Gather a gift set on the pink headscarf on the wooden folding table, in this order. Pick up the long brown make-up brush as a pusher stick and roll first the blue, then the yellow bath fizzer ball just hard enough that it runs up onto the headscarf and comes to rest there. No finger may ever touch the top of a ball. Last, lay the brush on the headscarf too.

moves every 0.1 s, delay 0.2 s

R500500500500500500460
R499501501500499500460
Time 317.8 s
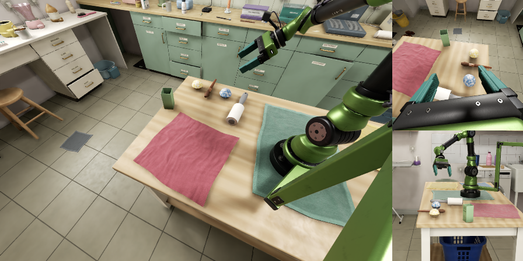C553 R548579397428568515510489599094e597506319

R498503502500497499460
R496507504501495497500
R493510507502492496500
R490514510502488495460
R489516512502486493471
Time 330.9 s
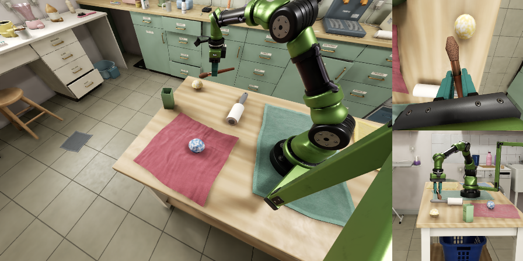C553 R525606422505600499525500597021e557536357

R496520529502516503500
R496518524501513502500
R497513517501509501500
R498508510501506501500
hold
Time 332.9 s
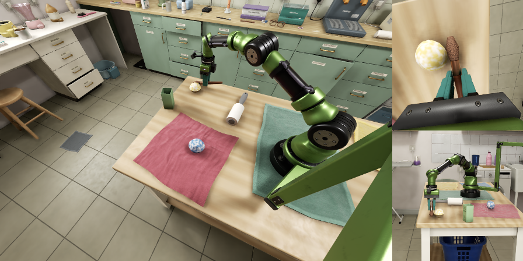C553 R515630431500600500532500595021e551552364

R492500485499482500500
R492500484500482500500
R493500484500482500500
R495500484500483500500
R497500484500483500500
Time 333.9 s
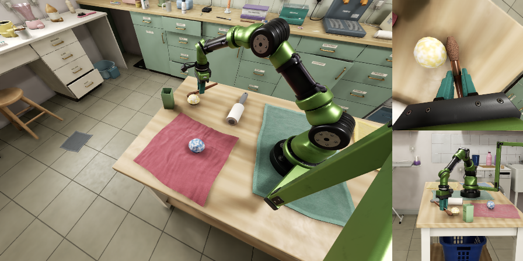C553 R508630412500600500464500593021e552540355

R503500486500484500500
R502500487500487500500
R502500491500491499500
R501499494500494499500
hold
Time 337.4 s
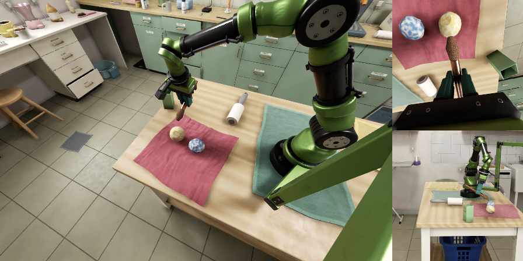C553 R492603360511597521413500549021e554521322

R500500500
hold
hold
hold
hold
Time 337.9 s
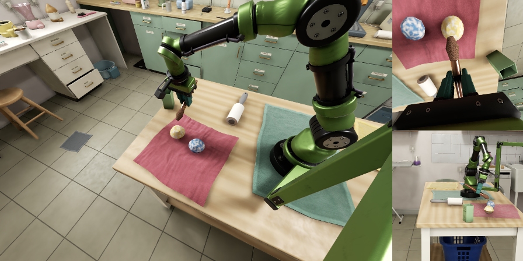C553 R492602360511597521413500549021e554521322

hold
hold
hold
hold
hold
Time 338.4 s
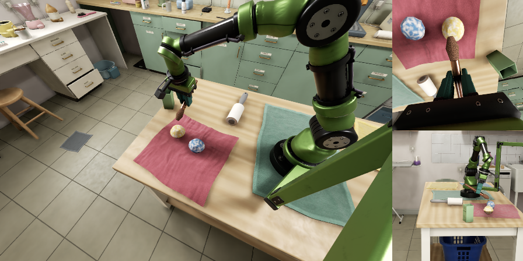C553 R492602360511597521413500549021e554521322

hold
hold
R501501496499501501500
R502502489498503502500
R504504479496506503500
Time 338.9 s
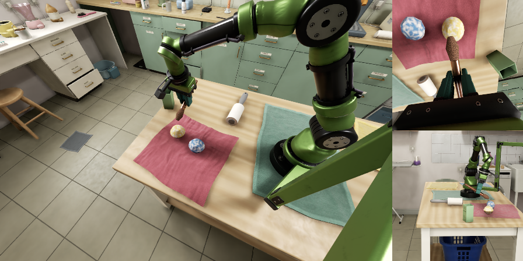C553 R492603360511597520413500549021e554520322

R506507469494508505500
R507509460493511507500
R508511453492513507500
R508511451491513508500
R508511451491513508500
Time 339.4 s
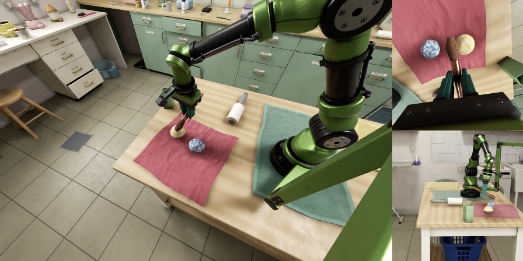C553 R496607341503600508423497564021e561516318

R507511450491513508500
R507513450491513508500
R507518452491512508500
R506524457493511507500
R505532467495510507500
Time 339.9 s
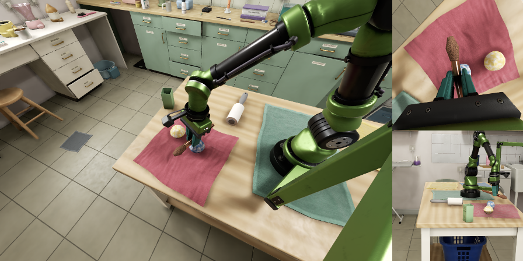C553 R500615314487599492442499581021e569511313

R504536478496507506500
R503532489497504504500
R501526496498502503500
R500519499
R500512500499500502500
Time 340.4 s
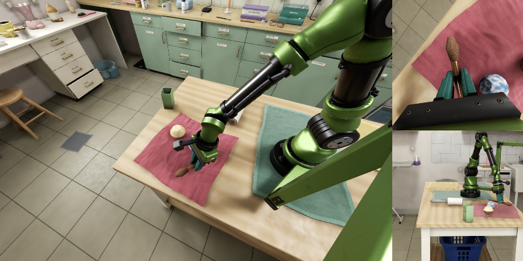C553 R502632303477597487452500588021e562515312

R500506501
hold
hold
hold
R500500499500499500516
hold
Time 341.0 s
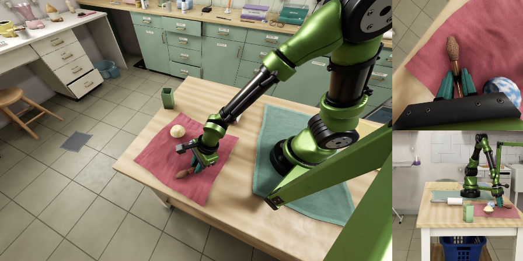C553 R502635303475596486452500588021e560516314

hold
hold
hold
hold
R500497500
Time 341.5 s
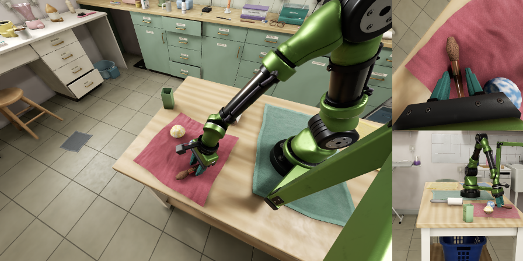C553 R502635303476596486451500587037e560516314

R500493500501500499500
R502486501
R504477502500500500500
R506469503
R509462505
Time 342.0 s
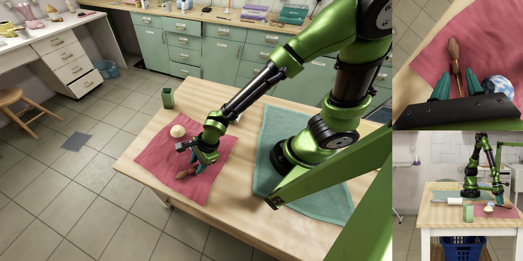C553 R503629303476596487451500587037e566513312

R510461505
R509466505
R507474504
R505483502
R503491501
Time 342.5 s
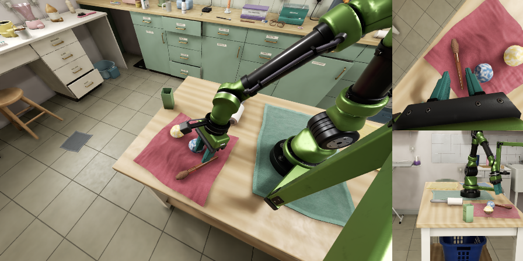C553 R508609306476596487451500587037e583507312

hold
hold
hold
hold
hold
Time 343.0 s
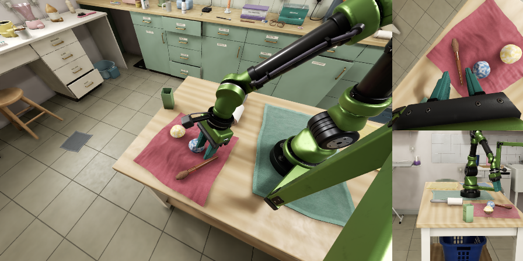C553 R508607306476596487451500587037e585507312

hold
hold
hold
hold
hold
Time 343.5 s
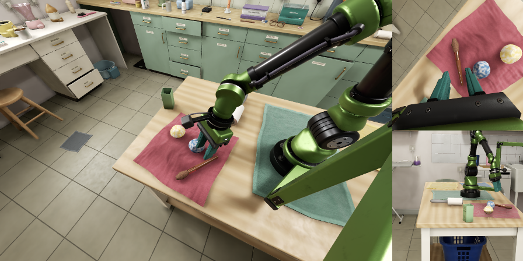C553 R508608306476596487451500587037e585507312

done
